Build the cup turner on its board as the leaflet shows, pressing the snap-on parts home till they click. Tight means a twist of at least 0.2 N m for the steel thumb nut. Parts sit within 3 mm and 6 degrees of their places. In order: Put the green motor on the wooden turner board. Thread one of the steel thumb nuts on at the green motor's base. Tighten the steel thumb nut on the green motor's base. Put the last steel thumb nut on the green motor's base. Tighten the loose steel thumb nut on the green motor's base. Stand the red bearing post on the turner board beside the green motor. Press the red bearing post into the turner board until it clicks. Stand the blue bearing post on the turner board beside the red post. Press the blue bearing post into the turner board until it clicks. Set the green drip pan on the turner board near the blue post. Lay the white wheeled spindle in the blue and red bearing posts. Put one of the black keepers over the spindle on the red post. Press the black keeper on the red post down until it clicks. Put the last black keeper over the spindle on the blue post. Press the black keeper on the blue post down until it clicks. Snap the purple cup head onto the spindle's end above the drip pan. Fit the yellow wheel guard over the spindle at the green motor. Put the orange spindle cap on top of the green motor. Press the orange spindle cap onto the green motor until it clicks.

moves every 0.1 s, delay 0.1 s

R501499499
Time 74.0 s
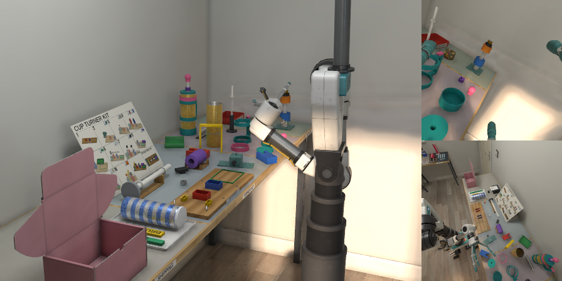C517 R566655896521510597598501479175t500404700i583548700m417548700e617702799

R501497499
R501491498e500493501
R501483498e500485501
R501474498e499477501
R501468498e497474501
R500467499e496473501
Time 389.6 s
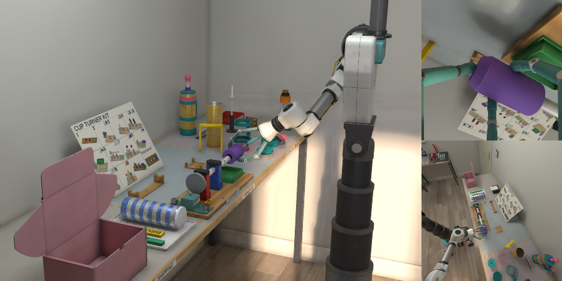C517 R522693843427562531460499408058t500468698i532519699m468519699e638611872

hold
hold
R499499498t500521495i467484490m534483489
R498499496500499500500t500531491i455477483m546476482
R497499493t500533489i453476481m548475480
R496499490t500532490i452475481
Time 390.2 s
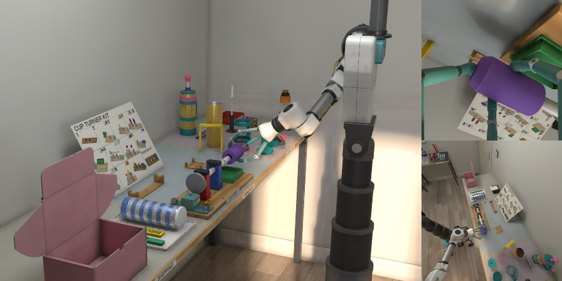C517 R522693842427561530461499408056t500469698i531519699m469519699e638612871

R495499486
R494499484
R493499481
R492499479e487511495
R491499478
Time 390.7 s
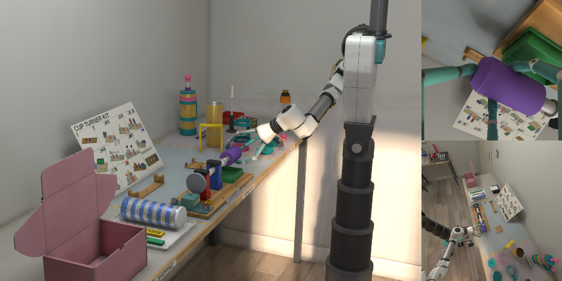C517 R519693837427561530461499408056t500470697i531519699m469520699e635615870

R491498478
R491498479
R492498479i452477481m548476480
R492498480
R493498481
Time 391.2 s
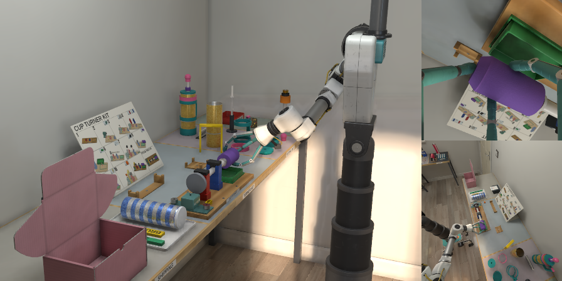C517 R516693830427561531461499408056t500468698i531518699m469518699e630621868

R493498482
R493498483
R493498482
R493498482
R494498483t500539488i455478482m545478482
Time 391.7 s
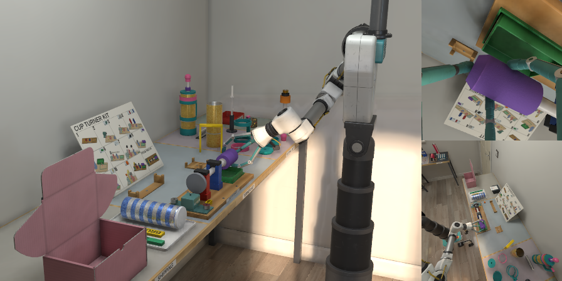C517 R515693827428561532460500408057t500463698i531513698m469514698e627625865

hold
hold
hold
hold
Rt500522496i476491494m524491494
Rt500501500i500500501m500500501
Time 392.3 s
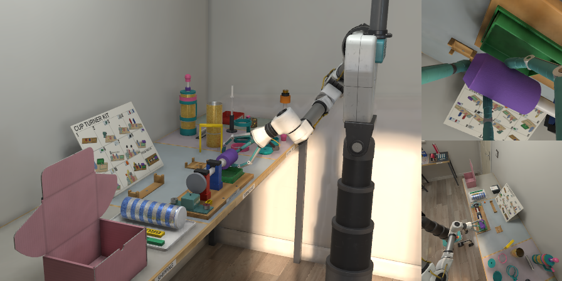C517 R514693826428561532459500409057t500460698i531510698m469510698e625626864

R496498487t500499500i501501500m499501500
Ri501503500m499503500
Rt500505500i501504500m499504500
Rt500507500i501503500m498503500
Rt500504500i509511501m491510501
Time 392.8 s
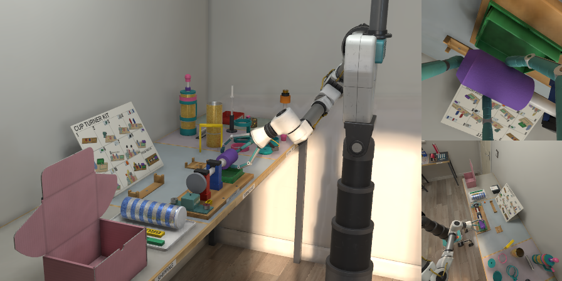C517 R513693823427561531460500408070t500447699i534510698m466510698e625627864

R499499496500499500500i508512501m492511501
Rt500505500i505510501
Rt500507500m499505500
R500499498
Rt500508500i500501500
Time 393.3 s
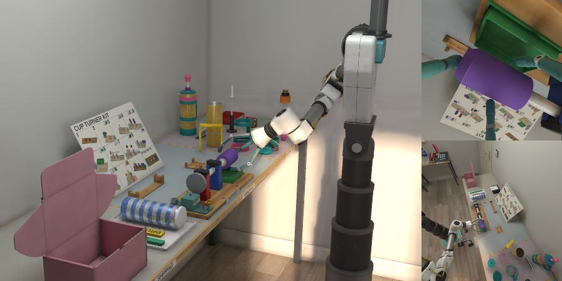C517 R513693823427561531461500408086t500445699i541523700m459523699e625627864

Rt500509500
Rt500509500
Rt500509500
Rt500509500
Rt500510500
hold
Rt500510500
Rt500510500
Rt500510500
hold
Rt500510500
hold
Rt500511500
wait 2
Rt500511499
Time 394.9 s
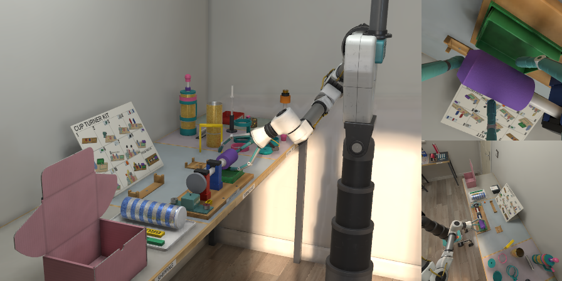C517 R514693824427561531460500408084t500449700i541523700m459523699e625626864

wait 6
R499499497
R500499499
R502499502
R503499505
R504498507
R504498507
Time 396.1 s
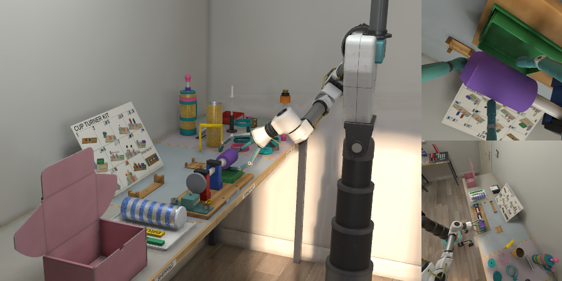C517 R514693825427561531461500408081t500454699i541523700m459523699e626625865

R504499506t500503499
Rt500499500
R502499502t500494500
Rt500493501
Rt500496500
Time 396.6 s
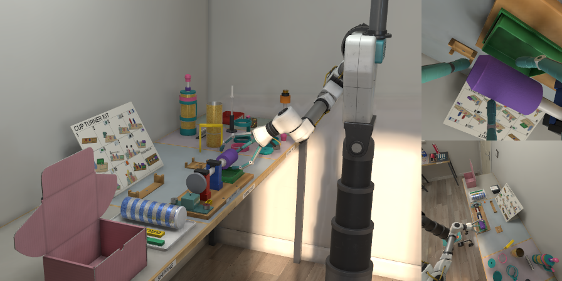C517 R515693827427561530461499408080t500455699i541523700m459523699e628623866

hold
Rt500501500
R502497498
R504496497
R509491495
R514487493
R519481492498502500500
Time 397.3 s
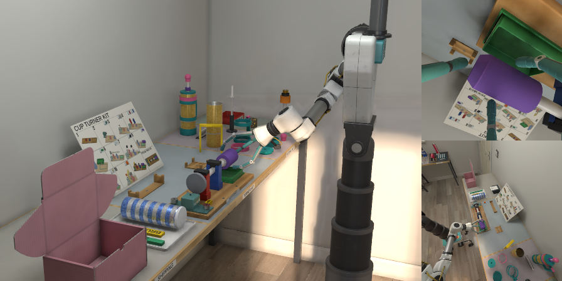C517 R516692827427561530461499408082t500453699i541523700m459523699e629623866

R523477493496504500500
R522472499490508500500e515478511
R519470506485512500500
R511468518478518500500
R503470528474523500500
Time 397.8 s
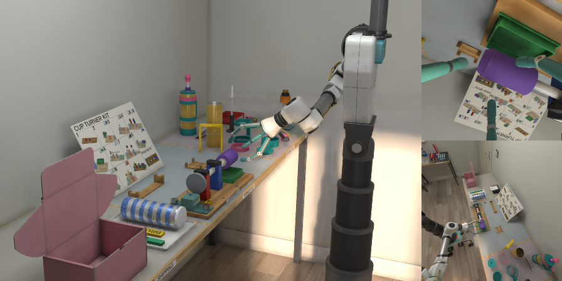C517 R524683826429564530455491411082t500453699i541523700m459523699e634617869

R496471537472526500500
R491473541471528499500
R488475543471529499500
R485477544472530499500
R484479545473531498500
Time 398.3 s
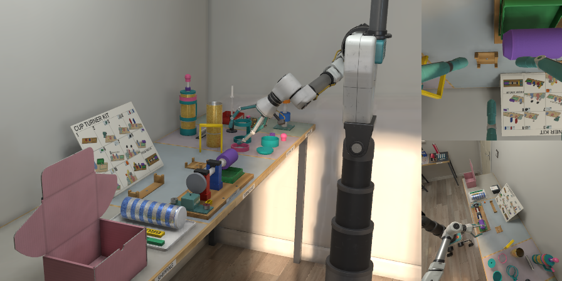C517 R524674841440576526428463442082t500453699i541523700m459523699e638603875

R483480545474532497500
R483481545476533497500
R482482544477533496500
R482484544478534496500e483493503
R481484545479534496500e478496502
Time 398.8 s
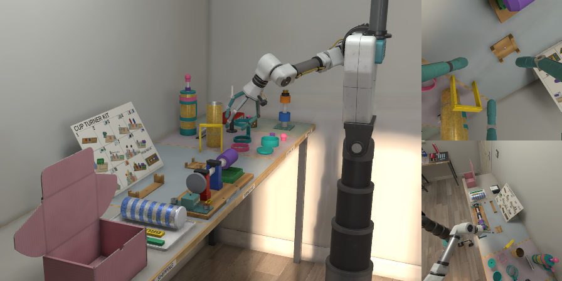C517 R517667859454586521411454495082t500453699i541523700m459523699e635597877

R481486545480535495500
R481486545481536495500
R480488545482537494500
R480488546484537494500
R479490546485537493500
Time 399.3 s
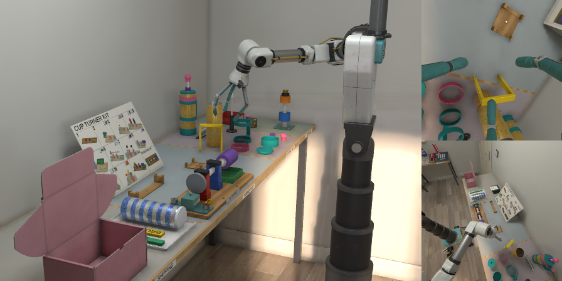C517 R510662878469594514420466550082t500453699i541523700m459523699e624597877

R479492546486537492500
R479493546488538492500
R479496545489538491500
R480501543491538491500
R481506540493537491500
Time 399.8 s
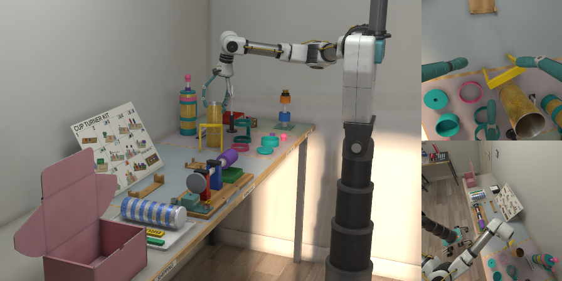C517 R502660897485599506455488589082t500453699i541523700m459523699e602600872

R485513534495533491500
R488519527496528492500
R494522518498521494500
R497522510500514496500
R501516504
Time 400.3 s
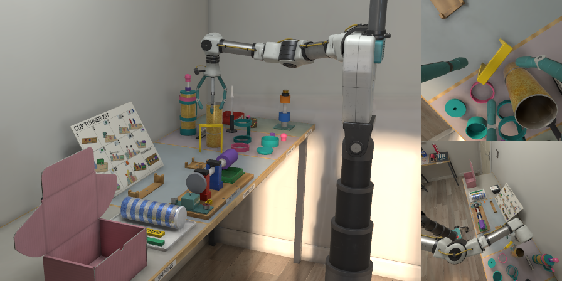C517 R495666910499600499497501600082t500453699i541524700m459523699e575595860

hold
R503502499501501500500
hold
hold
hold
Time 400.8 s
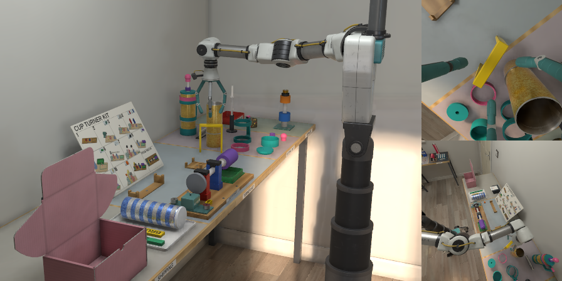C517 R495670912501600499504501600082t500453699i541524700m459523699e569595856

R502501497t500504500i496498500m504498500
R503506496t500510500i491495500m509495500
R503515495501501501500t500504500i495497500m505497500
R504523494t500513498i484491497m516491497
R504527495501502501500t500503500i498499500m502499500
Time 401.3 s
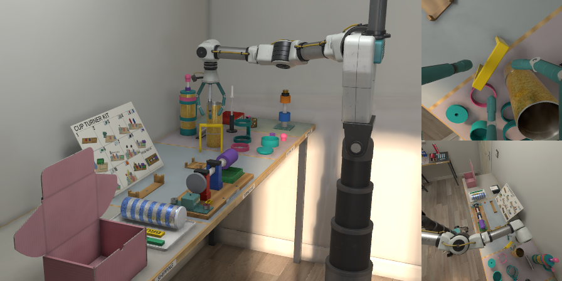C517 R495674912500600500504500600067t500460699i535520700m466520699e569596856

R503526496t500507499i491495499m508496499
R502521495t500497502i504503502m496503502
R502515496t500498501
R503508496m496502501
Ri502501500
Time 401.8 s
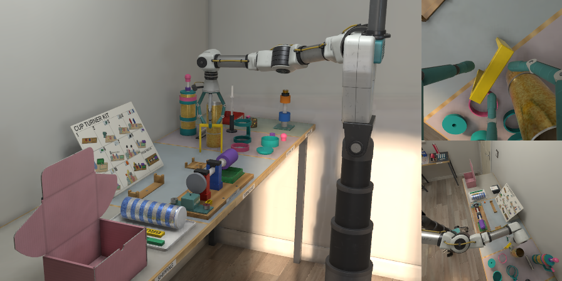C517 R495684912500600500506500600058t500464700i531518700m470518700e568600854

hold
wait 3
Rt500511500i491495500m508495500
Rt500507502
Rt500507502m507496500
Rt500508501
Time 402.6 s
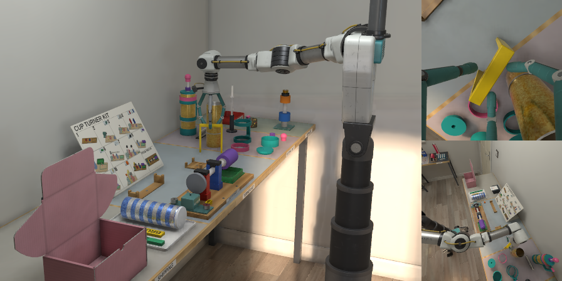C517 R495684912500600500506500600046t500471700i525515700m474515700e568601853

Rt500511500
Rt500512499
Rt500512499
Rt500512498
Rt500513497i501498499m501498500
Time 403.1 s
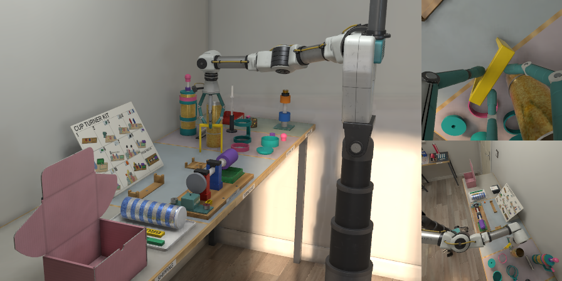C517 R495684912500600500506500600035t500483701i523515700m477515700e568601853

Rt500515496i501495499m501495500
Rt500516495i501491498m501491499
Rt500517494i500487498m502487498
Rt500517494i499485498m502484497
hold
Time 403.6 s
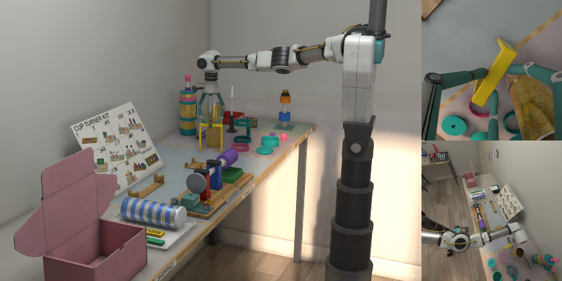C517 R495684912500600500506500600034t500487701i524516699m477517700e568601853

hold
R503493496
R503489496
R503483497
R503480497
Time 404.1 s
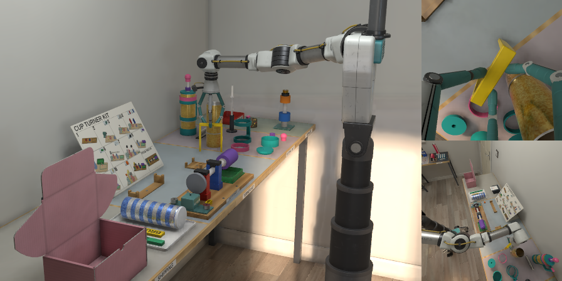C517 R495683912500600501506500600034t500486701i524515699m477515699e569601854

R502483496
R503489496
R503494497
hold
hold
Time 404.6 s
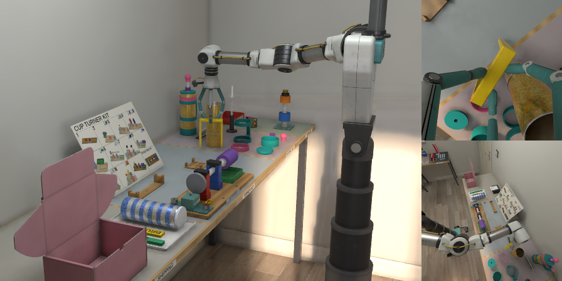C517 R495678912500600501506499600034t500486701i524515699m477515699e571600856

hold
hold
R502494497500497500500
R501488497500494500500e495490499
R500475495500486500500
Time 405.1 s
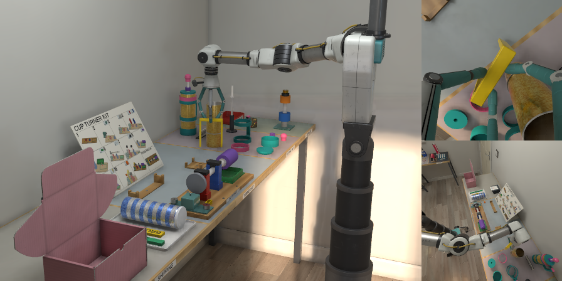C517 R495678912500600500504500600034t500486701i524515699m477515699e571599856

R500462492500479500500
R501451484500470500500
R503445474500464500500
R506445461500460500500
R510451450500458499500e531495519
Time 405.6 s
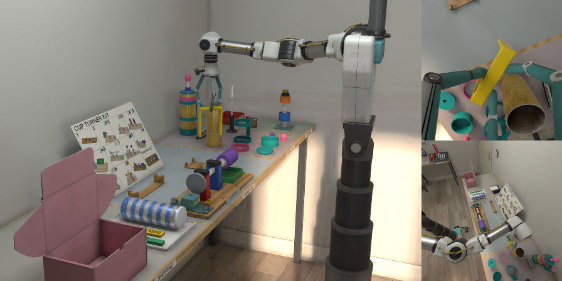C517 R495662907499600501469499595034t500486701i524515699m477515699e576595861

R513460440500458499500e531496518
R515468434500458499500
R516476429500458499500
R516482427499457499500
R514486426499457498500e515495507
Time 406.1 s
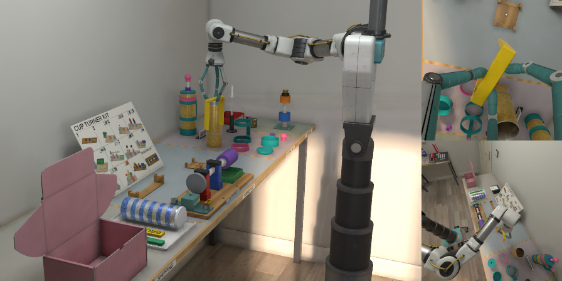C517 R500647883499600502421498561034t500486701i524515699m477515699e589594869

R513489425499457498500e510490506
R511492425499458498500
R510494424499458499500e498492501
R508497424499458499500e493491499
R506499424499458499500e487493496
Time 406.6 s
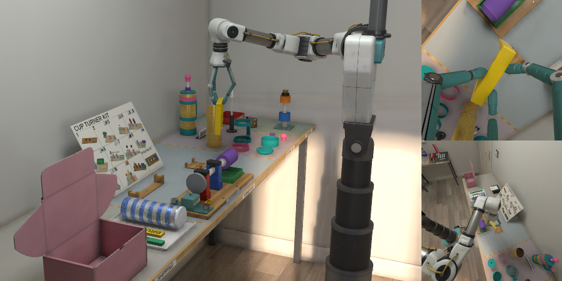C517 R505644853500600502400500506033t500486701i524515699m477515699e593592871

R503500424499458499500
R501502424499458498500e475497489
R498503425499457498500e471493487
R495504425499457499500e467495483
R492506426499458499500e463500478
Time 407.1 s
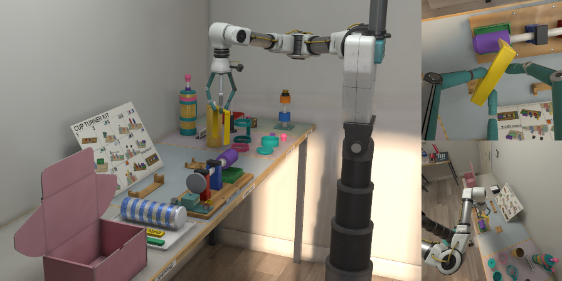C517 R506645823501600502414502448033t500486701i524515699m477515699e584590867

R488508426500460499500e460505473
R485510427500464499500
R481512428499470500500
R479514430499478500500
R477518431499486500500
